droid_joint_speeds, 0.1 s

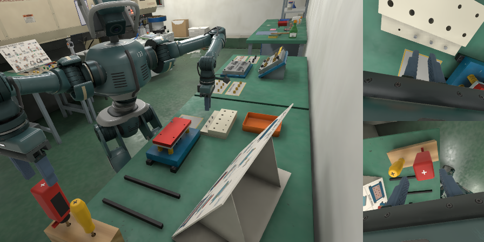R joints 121 59 -110 72 -77 102 -107, 493 -444 252, 0 1 -100, -88 -48 0, 62. L joints 112 63 -116 128 -85 79 92, 354 245 97, 0 -1 -100, 50 -87 1, 20. Torso joints 354. Base. Camera 963 -400 565, -67 53 -52, 65 75 -9

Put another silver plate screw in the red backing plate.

[0.00, 0.00, 0.00, 0.00, 0.00, 0.00, 0.00, 0.44, -0.23, 0.18, -0.14, -0.06, -0.30, -0.18, -0.19, 0.81, 0.000, 0.000, 0.000, 0.00]
